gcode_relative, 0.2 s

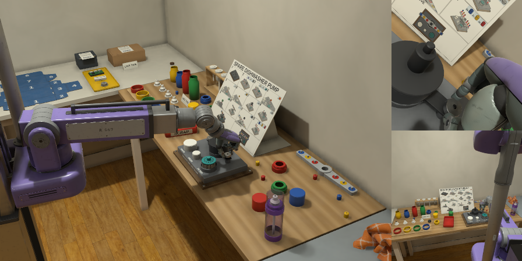R 689 -15 919, -2 0 -100, 97 24 -2, 3, tips 15 31 122, 16 65 123, 7 32 70, -8 29 64, -17 31 57. Base. Camera 207 -1366 1856, 22 84 -50, 96 -28 -5

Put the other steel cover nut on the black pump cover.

G91 G1 X0.7 Y0.3 Z0.0 A-0.1 B-0.3 C-21.7 S0.0
